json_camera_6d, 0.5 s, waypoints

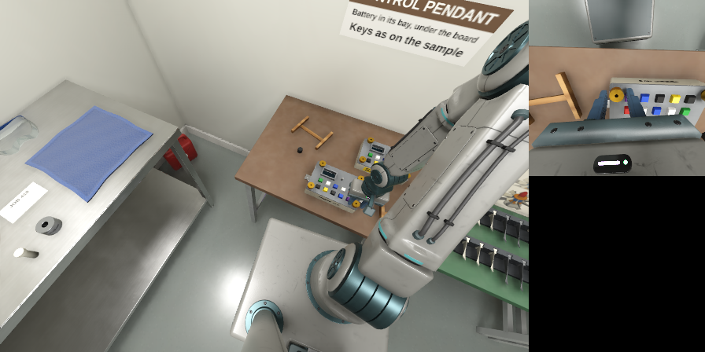R 330 97 764, 0 47 88, -94 -30 16, 33. Base. Camera 785, 0 -47 -88
{"arm": {"position": [0.330, 0.097, 0.764], "rotation": [-0.337, 0.830, -0.444, -0.941, -0.297, 0.159], "gripper": 0.033}, "base": [0.000, 0.000, 0.000]}

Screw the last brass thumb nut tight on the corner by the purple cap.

{"arm": {"position": [0.331, 0.097, 0.765], "rotation": [-0.814, 0.511, -0.275, -0.581, -0.717, 0.386], "gripper": 0.019}, "base": [0.000, 0.000, 0.000]}
